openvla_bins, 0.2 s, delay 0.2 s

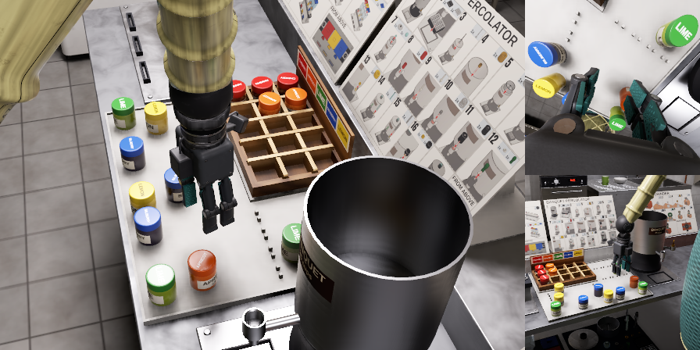R -85 48 1002, -2 71 70, 53 60 -59, 54. Camera 842, 2 -72 -69

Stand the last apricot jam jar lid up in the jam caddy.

123 145 119 128 133 133 122
